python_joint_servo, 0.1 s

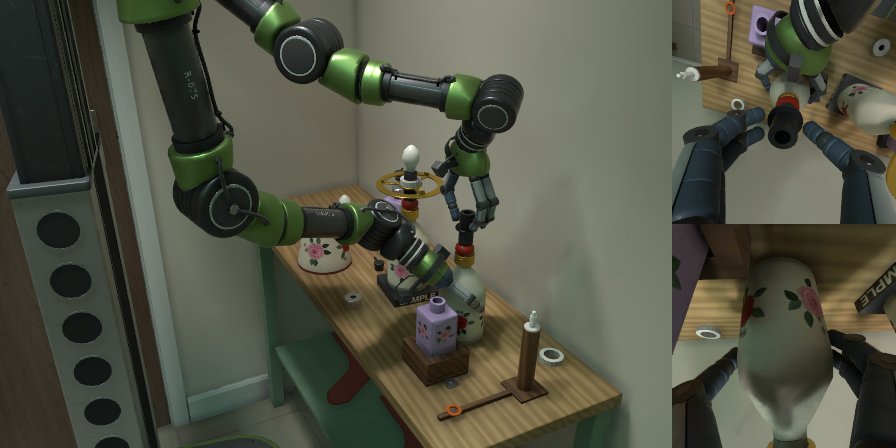R joints -22 1 70 -61 -53 -36, 579 -117 93, 66 18 -73, -26 97 0, 84, tips 0 -51 145, 12 50 146, -12 50 147. L joints -37 49 36 -21 -113 -38, 583 -115 260, 3 -8 -100, -33 94 -8, 40, tips 0 29 145, 12 -28 147, -12 -28 147. Torso joints 776. Base. Camera 90 -1108 792, 21 87 -44, 97 -25 -3
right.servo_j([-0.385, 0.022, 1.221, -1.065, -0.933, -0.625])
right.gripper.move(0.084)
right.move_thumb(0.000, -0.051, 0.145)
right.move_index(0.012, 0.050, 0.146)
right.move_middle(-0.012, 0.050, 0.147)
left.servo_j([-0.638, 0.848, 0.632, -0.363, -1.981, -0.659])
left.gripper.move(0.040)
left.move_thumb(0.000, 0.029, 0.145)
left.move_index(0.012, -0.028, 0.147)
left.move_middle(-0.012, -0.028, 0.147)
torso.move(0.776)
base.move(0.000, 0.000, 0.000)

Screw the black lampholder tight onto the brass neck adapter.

right.servo_j([-0.386, 0.020, 1.224, -1.065, -0.935, -0.625])
right.gripper.move(0.070)
right.move_thumb(0.000, -0.021, 0.141)
right.move_index(0.012, 0.026, 0.144)
right.move_middle(-0.012, 0.026, 0.145)
left.servo_j([-0.589, 0.938, 0.456, -0.007, -2.021, -0.012])
left.move_thumb(0.000, 0.028, 0.146)
left.move_middle(-0.012, -0.029, 0.147)
